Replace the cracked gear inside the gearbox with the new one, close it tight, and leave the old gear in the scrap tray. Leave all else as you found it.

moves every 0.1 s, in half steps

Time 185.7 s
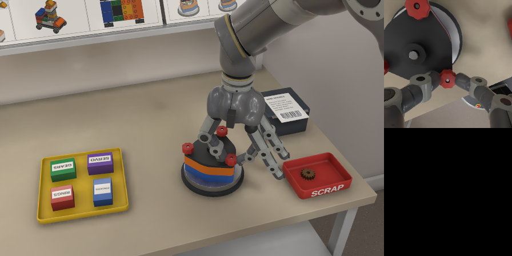C537 R521650424500600500596500472018t500478675i530608670m500519677r470603673e547527347

hold
hold
hold
R500500502500498500500t500508497m500487495r500503499
R500500502500494500500t500499500m500499500r500501500
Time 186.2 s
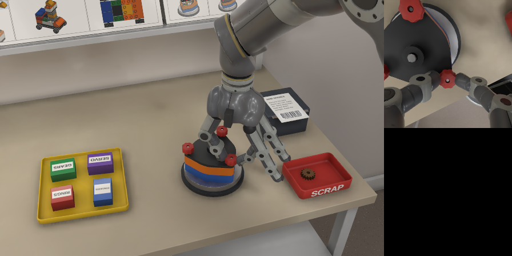C537 R521650424500600500595500469018t500478675i530609670m500519677r470603673e547527347

R500498502500492500500t500498500m500501500
R500500500500494500500t500497500m500502500
R500500500500494502500t500497500m500503500
R500494500500494502500t500494500i500504497m500507500r500506496
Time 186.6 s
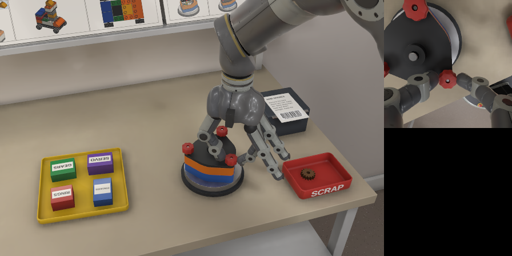C537 R521650425500600500597500475024t500474675i530609670m500522678r470603674e547527347

R500470500500496500500t500496500i500507495m500507500r500508495
R500440498t500497500m500505500r500515489
R499416490500504500500t500490500i500512491m500510500r500511492
R497402484500508500500t500482500i500509492m500517500r500514489
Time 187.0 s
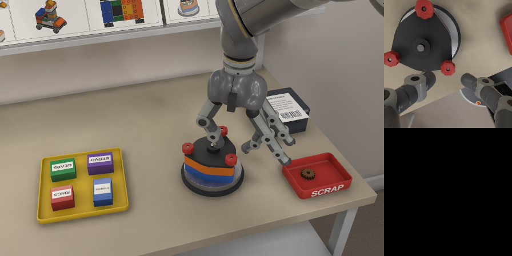C537 R521639424500600500597500475038t500469675i530616665m500530678r470612668e553523342

R497396482500510498500t500475500i500508493m500523500r500512490
R497404482498510498500t500474500i500505496m500524500r500509493
R499442490m500517500r500505496
R500482498i500505496r500504496
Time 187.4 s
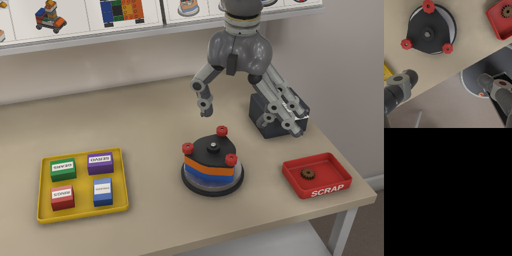C537 R520619420500600500595500469092t500442676i530622660m500557678r470622659e560518336

hold
R500502500500500500500r500503497
Ri500502498
hold
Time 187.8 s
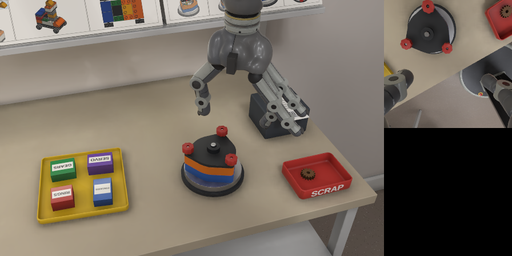C537 R520620421500600500595500469099t500438676i530623659m500560678r470622660e560518336

hold
Rr500504496
hold
hold
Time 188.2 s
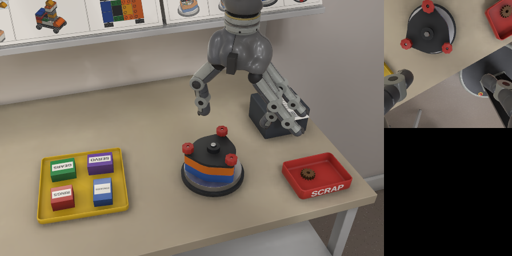C537 R520620421500600500595500469099t500438676i530623659m500560678r470622659e560518336

Rr500503497
hold
Rr500503497
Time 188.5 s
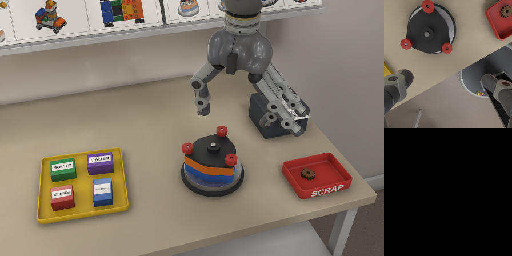C537 R520620421500600500595500469099t500438676i530623659m500560678r470622660e560518336

Rr500503497
hold
hold
Rr500503497
hold
hold
Rr500503497
hold
Rr500503497
Rr500503497
Rr500506494
done
